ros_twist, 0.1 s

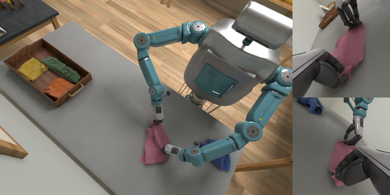R 454 -151 835, 2 3 -100, 69 72 3, 0, tips 15 43 122, 21 56 124, 4 55 123. L 575 13 814, 1 -2 -100, -23 97 -3, 0, tips 16 -41 122, 20 -55 124, 4 -56 124. Base. Camera 856 -88 1792, -45 -20 -87, -58 80 12

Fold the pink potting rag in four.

right_twist: {linear: {x: 0.000, y: 0.000, z: 0.000}, angular: {x: 0.00, y: 0.00, z: 0.00}}
right_gripper: {position: 0.000}
right_thumb: {thumb_x: 0.000, thumb_y: 0.000, thumb_z: 0.000}
right_index: {index_x: 0.000, index_y: 0.000, index_z: 0.000}
right_middle: {middle_x: 0.000, middle_y: 0.000, middle_z: 0.000}
left_twist: {linear: {x: 0.000, y: 0.000, z: 0.030}, angular: {x: 0.00, y: 0.00, z: 0.00}}
left_gripper: {position: 0.000}
left_thumb: {thumb_x: 0.000, thumb_y: 0.000, thumb_z: 0.000}
left_index: {index_x: 0.000, index_y: 0.000, index_z: 0.000}
left_middle: {middle_x: 0.000, middle_y: 0.000, middle_z: 0.000}
cmd_vel: {linear: {x: 0.000, y: 0.000}, angular: {z: 0.00}}
